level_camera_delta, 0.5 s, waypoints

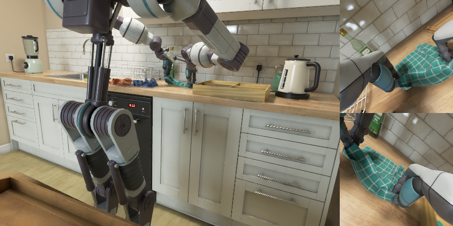R 151 197 1569, 1 100 0, 40 0 92, 4, tips 21 38 154, 30 61 154, 6 64 155. L -19 141 1682, 0 100 1, -54 1 -84, 0, tips 24 -47 153, 26 -66 155, 6 -57 153. Base. Camera 1128, 1 25 97, 100 -3 0

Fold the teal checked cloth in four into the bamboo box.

R501506500500500500496t504533488i499481491m501491495 L501502501500500500500t501473489i503521491m501505496 B500500500
